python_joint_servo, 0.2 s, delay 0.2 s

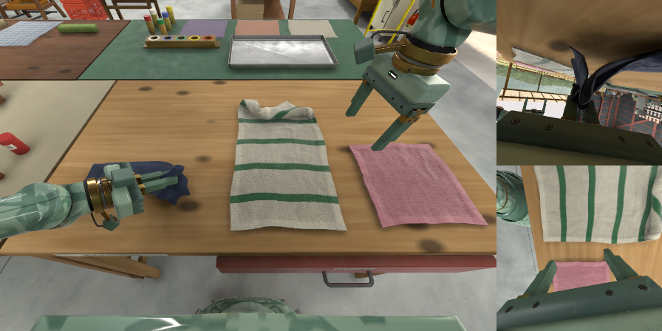R joints 117 55 -93 112 142 -111 -8, 465 -233 1002, -2 10 -99, 98 21 0, 88. L joints 53 82 -78 132 125 -1 115, 423 186 876, 52 -77 -37, 83 56 -1, 9. Torso joints 245. Base. Head 0 54. Camera 179 0 1269, 58 0 -81, 0 -100 0
right.servo_j([2.045, 0.956, -1.624, 1.953, 2.477, -1.941, -0.142])
right.gripper.move(0.088)
left.servo_j([0.927, 1.436, -1.359, 2.308, 2.188, -0.016, 2.000])
left.gripper.move(0.009)
torso.move(0.245)
base.move(0.000, 0.000, 0.000)
head.move(0.001, 0.951)

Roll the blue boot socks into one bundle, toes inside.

right.servo_j([1.993, 0.871, -1.581, 1.867, 2.483, -1.878, -0.206])
left.servo_j([0.419, 1.341, -0.733, 2.335, 2.368, -0.007, 1.820])
left.gripper.move(0.006)
head.move(0.002, 0.951)
